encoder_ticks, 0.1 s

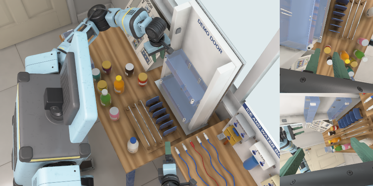R joints 85 65 -49 111 124 -59 42, 474 -191 422, 19 87 -46, 6 -48 -88, 110. L joints 118 47 -73 92 95 -104 -27, 528 273 416, 11 -9 -99, -95 -30 -8, 30. Torso joints 460. Base. Camera 253 -499 1712, 11 42 -90, 98 -18 4
3021,2783,1489,3312,3454,1375,2522,110,3388,2585,1216,3091,3133,862,1746,30,460,0,0,2048

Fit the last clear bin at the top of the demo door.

3021,2783,1489,3312,3454,1375,2523,110,3368,2689,1237,3199,3150,861,1750,30,460,0,0,2048
